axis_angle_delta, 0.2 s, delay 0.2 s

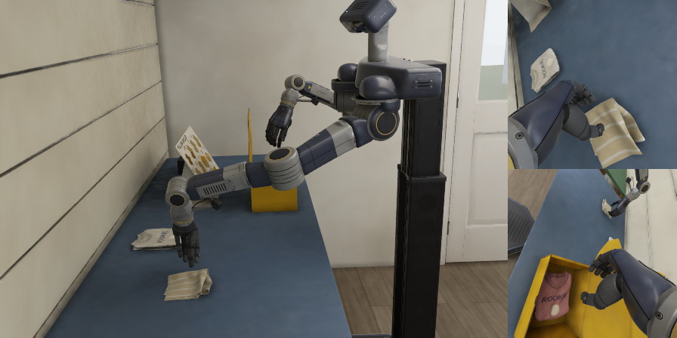R 331 -343 273, 17 -26 -95, 38 91 -18, 45, tips 15 17 124, 21 76 126, 4 77 125, -13 77 121, -27 79 109. L 617 240 61, -1 30 -95, -2 95 30, 50, tips 15 -15 124, 21 -80 125, 4 -81 125, -13 -82 122, -27 -83 109. Base. Camera 382 1551 728, 3 -96 -29, -100 -2 -4

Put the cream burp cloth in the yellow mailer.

right position: 0.0 -0.1 0.0; thumb: 0.0 0.0 0.0; middle: 0.0 0.0 0.0; ring: 0.0 0.0 0.0; little: 0.0 0.0 0.0
left position: 0.8 -0.7 -3.5; rotation: 0.92 0.17 0.36 0.6; gripper: 5.3; thumb: 0.0 0.2 0.0; index: 0.0 -0.1 0.0; middle: 0.0 0.0 0.0; ring: 0.0 0.2 0.0; little: 0.0 0.2 0.0
base: 0.0 0.0 0.0
